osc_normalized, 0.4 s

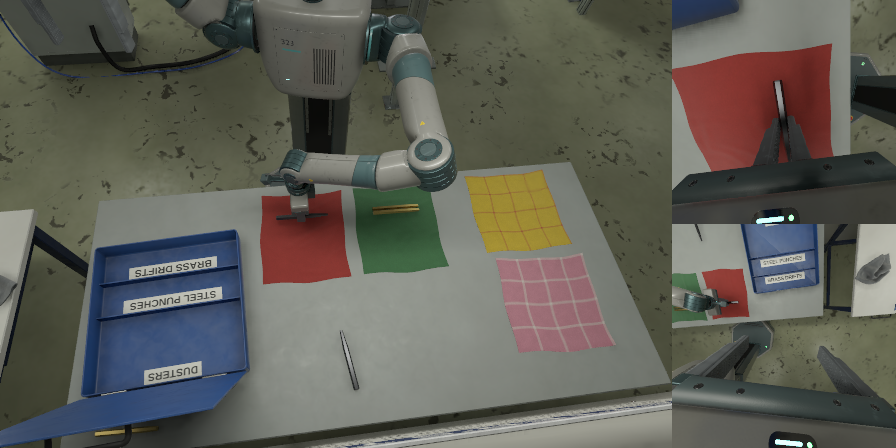R 432 -369 1490, 0 0 -100, 0 -100 0, 128. L 458 11 923, 0 1 -100, -98 -21 0, 15. Base. Camera 1045 143 2045, -45 -2 -89, -11 99 4

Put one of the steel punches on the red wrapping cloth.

[0.002, 0.003, 0.000, 0.000, 0.000, 0.000, -1.00, -0.005, 0.002, -0.088, -0.007, -0.003, 0.004, 0.85, 0.000, 0.000, 0.000]
